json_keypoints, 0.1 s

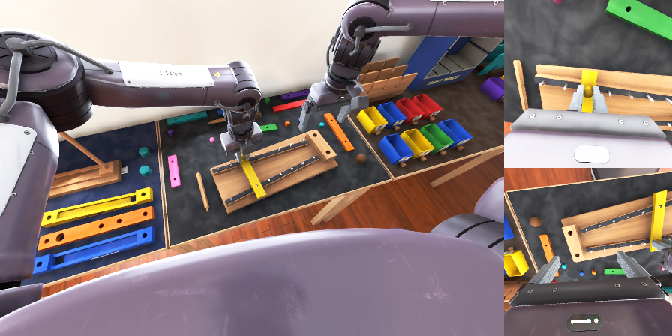R 465 -282 942, 0 0 -100, -9 100 0, 110. L 469 -52 819, 0 0 -100, 24 -97 0, 17. Base. Camera 119 -14 1365, 49 -9 -87, -19 -98 0
{"right": {"points": [464.9, -282.2, 1061.9, 470.7, -346.8, 941.8, 458.4, -217.4, 942.0]}, "left": {"points": [469.2, -51.5, 938.8, 473.5, -69.9, 818.8, 464.8, -34.3, 818.7]}, "base": [0.0, 0.0, 0.000]}

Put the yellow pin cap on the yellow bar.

{"right": {"points": [466.7, -282.6, 1061.2, 472.3, -347.2, 941.1, 460.0, -217.7, 941.3]}, "left": {"points": [470.1, -51.6, 935.8, 475.8, -76.1, 815.8, 464.2, -27.9, 815.7]}, "base": [0.1, 0.0, 0.000]}
